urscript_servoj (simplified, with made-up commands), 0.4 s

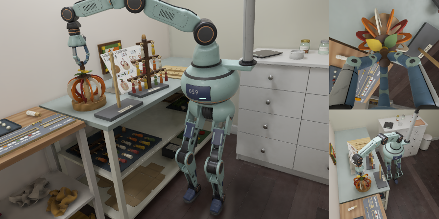R joints 60 54 45 6 79 -146, 331 -581 1016, -1 1 -100, 10 100 1, 15, tips 0 -15 146, 14 8 146, -14 8 147. Torso joints 288. Base. Camera 1178 566 1283, -75 -53 -40, -55 83 -7
servoj([1.0478, 0.9427, 0.7781, 0.1044, 1.3713, -2.5400])
rq_move(228)
set_thumb([0.000, -0.015, 0.146])
set_index([0.014, 0.008, 0.146])
set_middle([-0.014, 0.008, 0.147])
set_torso([0.288])
set_base([0.000, 0.000, 0.0000])

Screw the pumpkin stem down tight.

servoj([1.0494, 0.9414, 0.7759, 0.1039, 1.3741, -2.5415])
rq_move(223)
set_thumb([0.000, 0.009, 0.131])
set_index([-0.018, -0.010, 0.122])
set_middle([0.018, -0.011, 0.121])
